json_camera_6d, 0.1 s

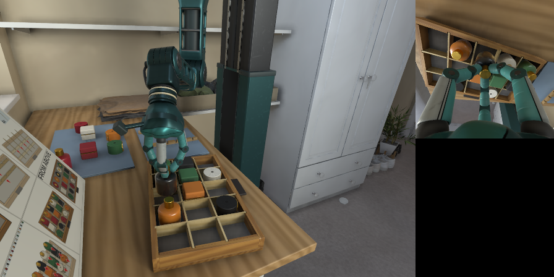R -100 70 567, -3 91 42, -4 -42 91, 17, tips 0 -16 152, 15 9 152, -14 8 152. Base. Camera 1179, 3 -91 -42
{"arm": {"position": [-0.100, 0.070, 0.567], "rotation": [-0.999, -0.009, -0.043, -0.036, -0.418, 0.908], "gripper": 0.017, "thumb": [0.000, -0.016, 0.152], "index": [0.015, 0.009, 0.152], "middle": [-0.014, 0.008, 0.152]}, "base": [0.000, 0.000, 0.000]}

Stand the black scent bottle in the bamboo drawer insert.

{"arm": {"position": [-0.100, 0.077, 0.570], "rotation": [-0.999, -0.009, -0.043, -0.036, -0.417, 0.908], "gripper": 0.002, "thumb": [0.000, -0.008, 0.148], "index": [0.005, 0.001, 0.146], "middle": [-0.005, 0.002, 0.147]}, "base": [0.000, 0.000, 0.000]}
